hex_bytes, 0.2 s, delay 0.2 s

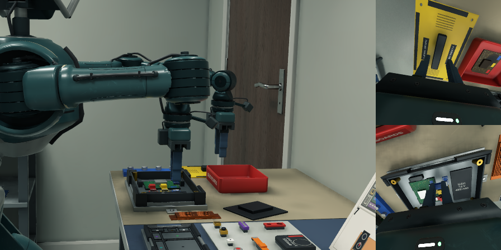R -20 317 1340, 0 100 -1, 19 -1 -98, 15. L 106 309 1626, -1 100 0, 20 0 -98, 41. Base. Camera 371, 0 14 99, 100 -3 0

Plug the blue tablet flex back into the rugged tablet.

801800831800800800F05800800800800800800A10800800800
